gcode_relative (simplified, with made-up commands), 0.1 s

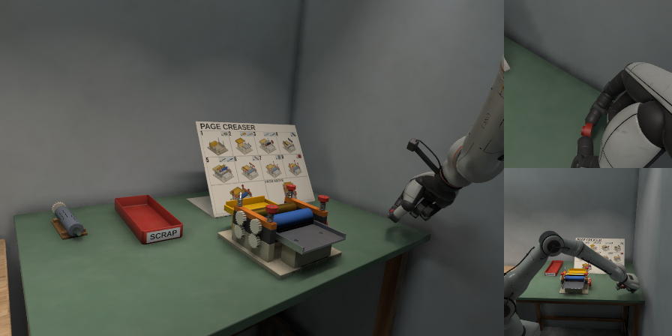R 629 -501 51, 43 29 -86, 56 -83 0, 8, tips 24 44 154, 25 84 157, 9 63 89, -14 60 80, -31 59 72. Base. Camera 56 250 335, 87 -45 -20, -44 -89 8

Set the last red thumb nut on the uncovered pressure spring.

G91 G1 X0.4 Y8.7 Z9.3 A-1.5 B2.1 C0.1 S0.0
